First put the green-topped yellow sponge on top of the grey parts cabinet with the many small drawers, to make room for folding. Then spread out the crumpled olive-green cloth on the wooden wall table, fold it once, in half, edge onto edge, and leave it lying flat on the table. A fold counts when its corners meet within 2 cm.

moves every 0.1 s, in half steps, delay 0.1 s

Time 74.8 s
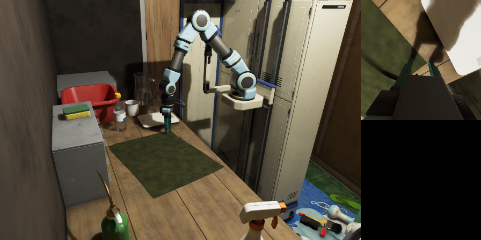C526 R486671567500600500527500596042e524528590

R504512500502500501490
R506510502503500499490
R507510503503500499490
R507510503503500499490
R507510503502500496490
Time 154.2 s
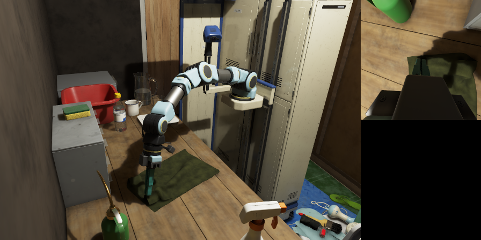C526 R473662431492593463446527580002e521578529

R508498492477486473500
R508506490477486473500
R507510488479486474500
R506512490481488477500
R505512493486490481500
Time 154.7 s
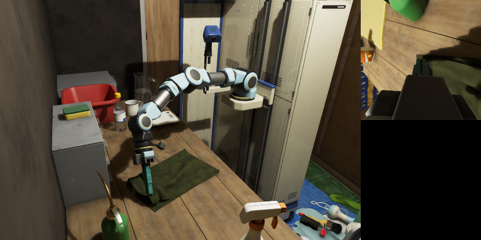C526 R475661428518581445448555565002e512590536

R502510494488494486500
R502514494490498492500
R500512496492500492500
R499512497494500493500
R502510496
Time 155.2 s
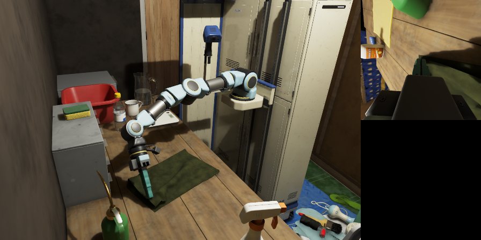C526 R475664427530572438452568556002e511602535

R503504499498500499500
hold
hold
hold
hold
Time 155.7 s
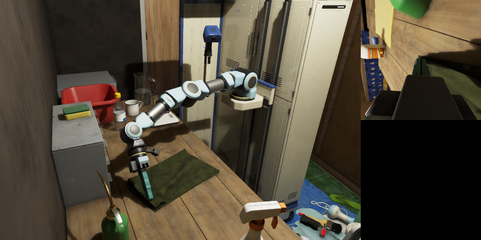C526 R475665426531571437453570555002e512604535

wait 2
R500500500
R500498494499506502500
R500496489498512504500
R500496489500514506500
R501498487500514504500
R502500486500514504500
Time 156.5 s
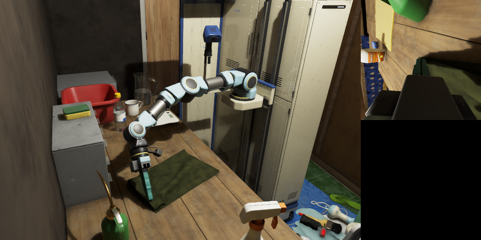C526 R475664424525571435455568558002e509598538

R501502487498514504500
R500504489498514504500
R499504493499512502500
R500504496
hold
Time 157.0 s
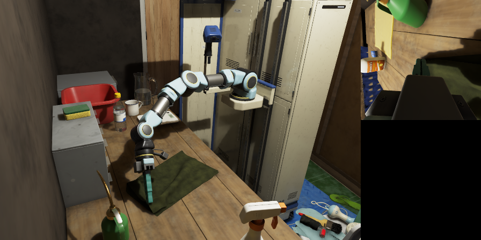C526 R475664421514572432461567563002e509592539

hold
hold
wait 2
R501508503506502507500
R498512506511502511500
R498512506512500514500
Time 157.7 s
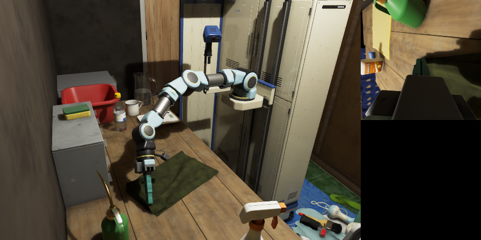C526 R475665421511574434460564565002e510591538

R497512507515500517500
R498510506519502521500
R498508504522502524500
R498506504523500527500
R498504504523500529500e541474463
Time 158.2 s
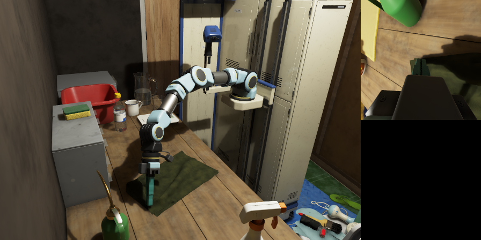C526 R475668423497585447450544574002e517585532

R498502504521502526500
R498504504520502526500
R499502502518500520500
R499500502514500514500
hold
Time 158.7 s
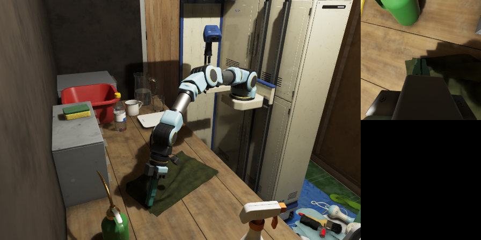C526 R474668423478590463443519580002e527580522

R500502500501500503500
hold
hold
R504500500502498501500
R508500497502494501500
R510500496499492502500
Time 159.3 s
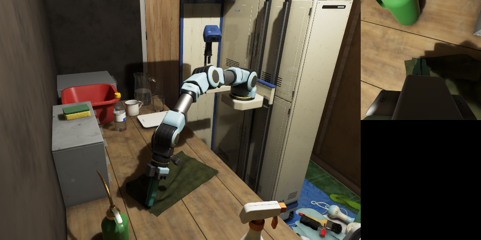C526 R474668423476590465442516580002e529580521

R508502497499492502500
R509500495502494501500
R510502496502494501500
R510502496502492501500
R508500497
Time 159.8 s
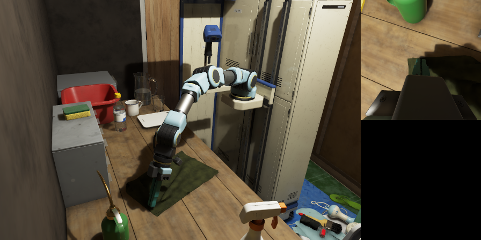C526 R477668422477590464437514576002e530580521

R505502498500496500500
R503500499
hold
hold
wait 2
R503502499500500500514
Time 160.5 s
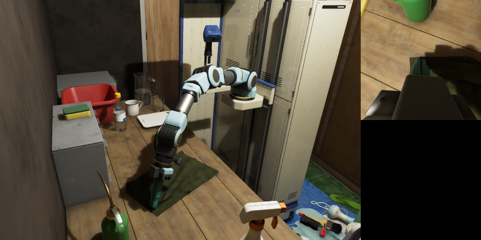C526 R478668421478590463434514574002e530580521

R503504499500500500524
R503502497
R503498497
R504488502
R501478507500500500514
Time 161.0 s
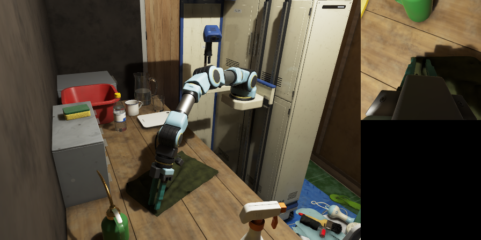C526 R479668421478590463434514574026e530580520

R500472511
R501472513
R499470517
R496472520
R498484514
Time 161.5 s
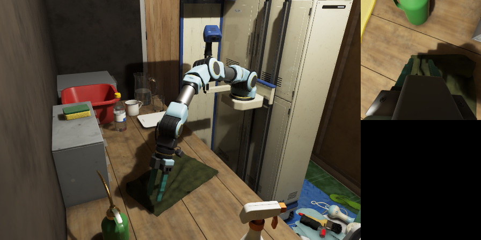C526 R479660424478590463434514574040e530572523

hold
hold
hold
R516484520506498500530
R531466539513496499500
R549452555518494499500
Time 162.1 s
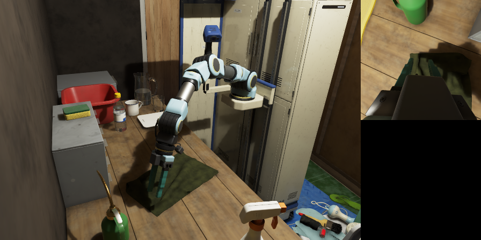C526 R480658427478591465434513574043e530567525

R559456566520492498500
R568466570517490496500
R576486573512488496500e519428543
R579498574510486496500
R579506574510488496500
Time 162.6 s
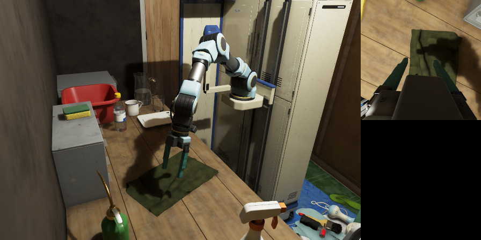C526 R496647444482596477428504569070e537546534

R579508570509488495500
R578508572509488495500
R579508574509488495500
R578508572510488496500
R575508570510488498500e522464531
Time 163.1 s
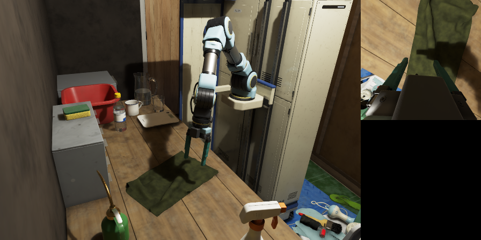C526 R518649464488598482420501560070e544532544

R572508567508488497500e520468530
R556508552506490496500
R541506537506494496500
R522504520503496497500
hold
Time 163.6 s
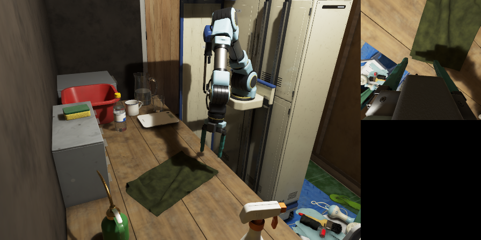C526 R535650479492599488415500553070e550524550

R500502500500500500500
hold
hold
R506516490499506493460
R510530480496512483460
R513540475496514479460
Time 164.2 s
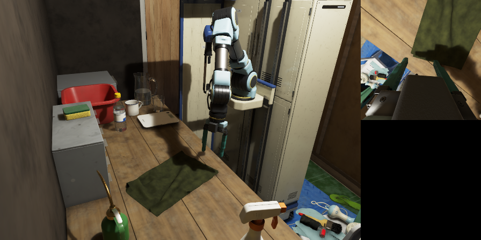C526 R537651479494599488416502554067e549525550

R514542471495514476460
R517544470496516474460
R513542473495516476460
R514536478495512481500
R510526482495510485500
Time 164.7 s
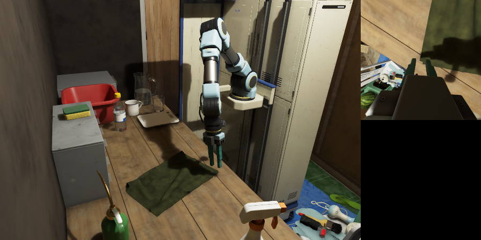C526 R540662471514598483427521564022e536536545

R504514491
R501506498499502497500
hold
hold
R502508501
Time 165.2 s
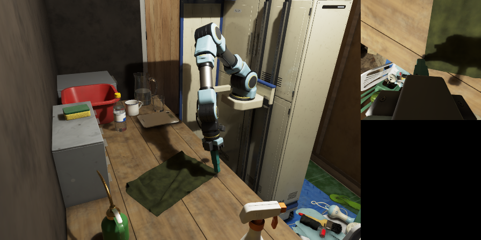C526 R541666469520596480432528567000e532541545

R502516501
R500518500
R500518500
R500520500
R500518500
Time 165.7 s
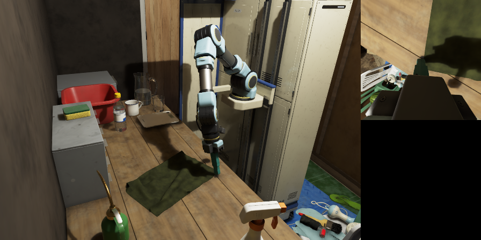C526 R542669469520596480431528567000e531542543

R500510500
R500508500
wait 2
R501508503
R503508503
R504508506
R505508509
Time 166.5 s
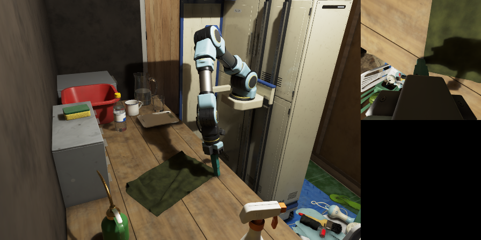C526 R542670469520596480431528567000e531543543

R505508509
R505508509
R505508509
R505508509
hold
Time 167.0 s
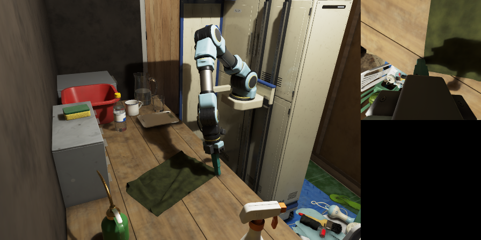C526 R543670470519596480431528567000e532542543

hold
R503508503
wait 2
R500508504
R498506506
R497506507
R495506507
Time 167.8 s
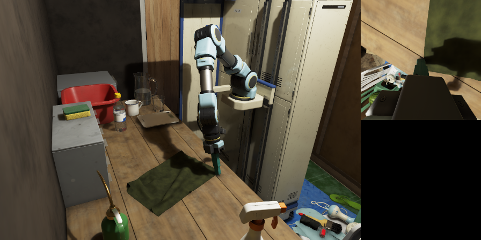C526 R543670471520596480431528567000e532542544

R495506507
R495506507
hold
hold
hold
R499498502
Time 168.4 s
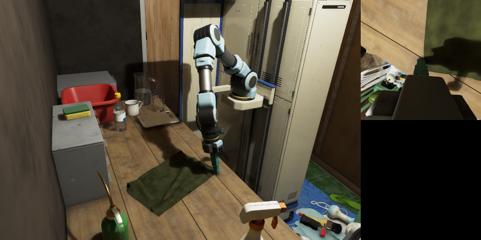C526 R542670472520596480432528567000e531542544

R500488500502500501540
R501480498500500500540
R500478494500500500540
R499476493500500500540
R500478494500500500534
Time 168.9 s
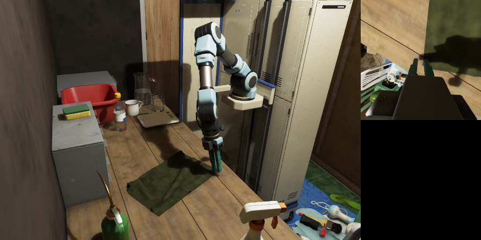C526 R542666471520596481432527568021e532540546

R499486497
hold
hold
hold
R499476508502498505530e512480512
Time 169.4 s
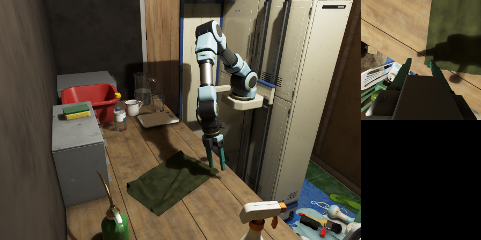C526 R541663471520596481432527568051e533538547

R499450519504498510500e534456523
R498434530505498515500e550442530
R498430536506496516500e556440537
R495428548506496516500e554438547
R492434560505496515500
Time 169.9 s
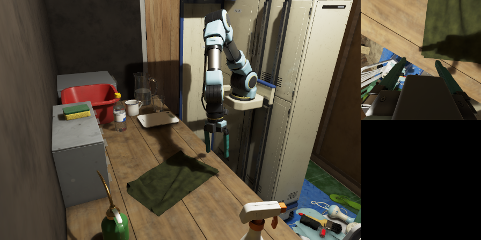C526 R541647477509598485427517566080e542527553

R486440574501494513500
R485446583500494511500
R484450584500494511500
R486452585500494511500
R484454584501494509500
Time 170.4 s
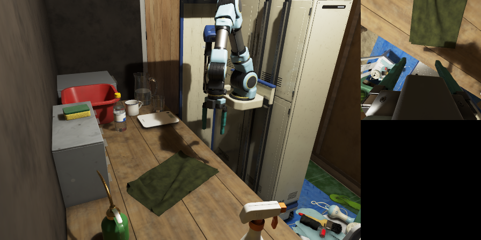C526 R537631499498599485422507563080e557512572

R486458579501494509500
R489466563501496509500
R493476543
R496488524501498503500
hold
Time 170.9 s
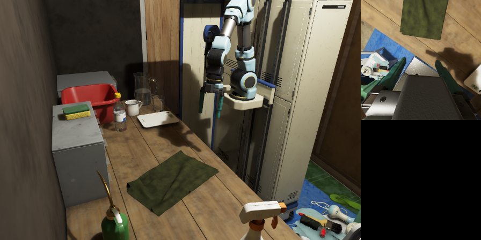C526 R534621515491598485420502560080e576504586

hold
hold
hold
hold
hold
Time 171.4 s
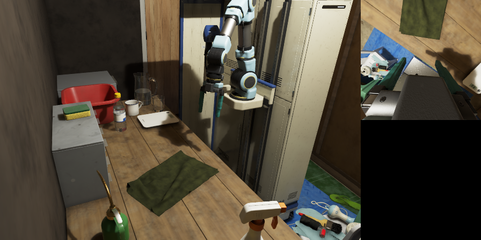C526 R534621516491598485419501559080e577504586

hold
hold
hold
hold
hold
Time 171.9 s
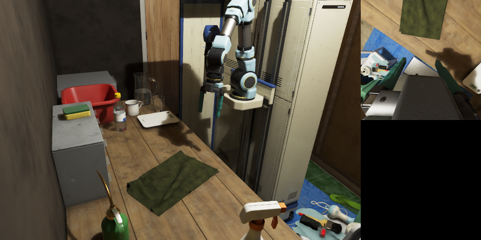C526 R534621516491598485419501559080e577504586

done
